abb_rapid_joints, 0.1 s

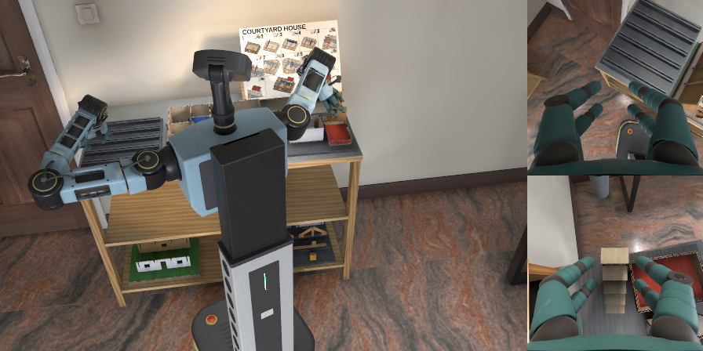R joints -60 132 6 65 -75 67 33, 419 -646 85, -30 -52 -80, -86 51 0, 55, tips 19 -36 131, 19 36 131, -19 36 131, -19 -36 131. L joints 109 88 -90 132 -103 84 -36, 450 338 261, 52 9 -85, 18 -98 0, 35, tips 19 26 131, 19 -26 131, -19 -26 131, -19 26 131. Torso joints 673. Base. Camera -1118 421 1307, 69 -32 -65, -45 -89 -4
T_ROB_R: MoveAbsJ [-60.4,132.2,6.3,65.1,-74.9,67.4,33.4], vmax, fine, tool0;
T_ROB_R: g_MoveTo 55.2;
T_ROB_R: Set_thumb [18.6,-35.7,131.2];
T_ROB_R: Set_index [18.6,35.7,131.2];
T_ROB_R: Set_middle [-18.6,35.7,131.2];
T_ROB_R: Set_ring [-18.6,-35.7,131.2];
T_ROB_L: MoveAbsJ [108.9,87.8,-90.5,132.0,-103.0,84.3,-36.0], vmax, fine, tool0;
T_ROB_L: g_MoveTo 35.4;
T_ROB_L: Set_thumb [18.5,25.6,131.1];
T_ROB_L: Set_index [18.6,-26.0,130.8];
T_ROB_L: Set_middle [-18.6,-25.8,130.8];
T_ROB_L: Set_ring [-18.6,26.2,130.7];
Set_torso [672.8];
Set_base [0.0,0.0,0.0];

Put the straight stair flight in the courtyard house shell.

T_ROB_R: MoveAbsJ [-61.2,131.4,7.0,64.8,-74.4,66.3,32.9], vmax, fine, tool0;
T_ROB_R: Set_thumb [18.6,-35.9,131.2];
T_ROB_R: Set_index [18.6,36.0,131.2];
T_ROB_R: Set_middle [-18.6,36.0,131.2];
T_ROB_R: Set_ring [-18.6,-36.0,131.3];
T_ROB_L: g_MoveTo 35.8;
T_ROB_L: Set_thumb [18.5,26.2,131.1];
T_ROB_L: Set_index [18.6,-26.3,130.8];
T_ROB_L: Set_middle [-18.6,-26.1,130.8];
T_ROB_L: Set_ring [-18.6,26.4,130.7];
